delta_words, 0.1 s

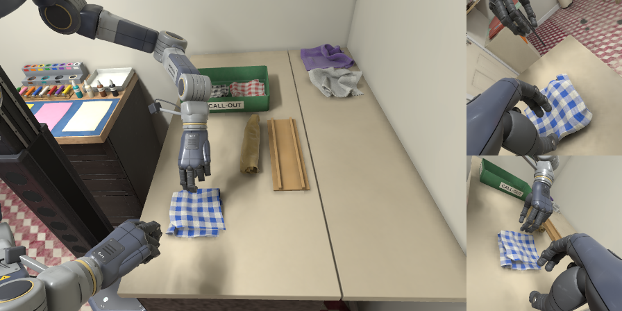R -215 519 280, 13 93 34, 55 -35 76, 38, tips 15 20 124, 24 73 126, 7 73 125, -10 40 66, -21 39 60. L -145 568 500, -2 100 -5, 5 5 100, 32, tips 15 -23 124, 24 -71 125, 6 -71 125, -10 -41 65, -21 -39 60. Base. Camera 641, -5 70 72, 100 7 0

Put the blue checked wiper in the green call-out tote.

R right 0 open 1t500500500m500500500r500500500l500500500 L left 1 down 5 near 3 tipaway 0t500500500i500500500m500500500r500500500l501500499
